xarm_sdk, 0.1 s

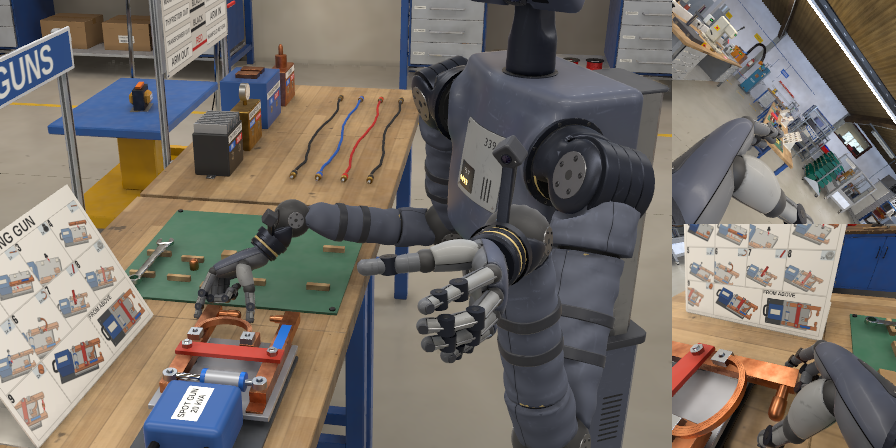R 464 -318 40, 30 54 -79, 87 -49 0, 58, tips 15 -3 125, 15 97 126, 7 43 74, -10 40 66, -22 39 59. L 462 489 501, 100 7 4, 8 -99 -11, 96, tips 15 12 123, 21 -106 124, 4 -106 125, -13 -107 122, -28 -104 102. Base. Camera 737 1124 872, -30 -86 -41, -95 33 -1
right.set_servo_cartesian([464.5, -318.3, 39.8, -179.9, -38.1, 60.5])
right.set_gripper_position(514)
right.move_thumb(14.8, -3.1, 124.8)
right.move_index(15.2, 96.6, 125.8)
right.move_middle(6.6, 43.3, 74.4)
right.move_ring(-9.9, 40.1, 65.9)
right.move_little(-21.6, 39.3, 59.2)
left.set_servo_cartesian([461.7, 488.7, 500.9, -71.7, -83.5, -103.9])
left.set_gripper_position(850)
left.move_thumb(15.0, 12.0, 123.1)
left.move_index(21.1, -105.6, 124.2)
left.move_middle(4.0, -106.2, 125.3)
left.move_ring(-12.6, -106.9, 121.5)
left.move_little(-28.2, -104.4, 102.2)
base.move(0.0, 0.0, 0.0)

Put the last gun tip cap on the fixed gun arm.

right.set_servo_cartesian([464.6, -318.3, 43.2, -179.9, -38.1, 60.5])
right.set_gripper_position(511)
right.move_thumb(14.9, -3.9, 124.7)
right.move_index(15.1, 96.6, 125.8)
right.move_middle(6.7, 43.4, 73.6)
right.move_ring(-9.9, 40.1, 66.1)
right.move_little(-21.4, 39.1, 59.7)
left.set_servo_cartesian([461.8, 488.8, 500.8, -71.7, -83.5, -103.9])
base.move(0.0, -0.1, 0.0)
